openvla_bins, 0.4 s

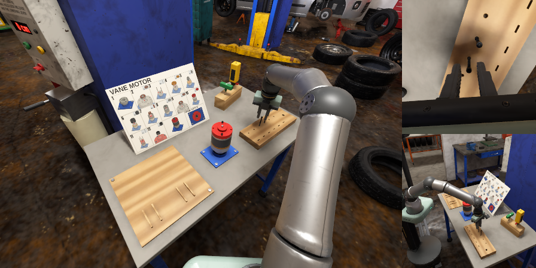R 293 -85 871, 4 65 76, 90 31 -31, 23. Base. Head 2 45. Camera 645, 0 -71 -71

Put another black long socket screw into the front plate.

128 128 128 128 128 128 0 128 128 128 128 128
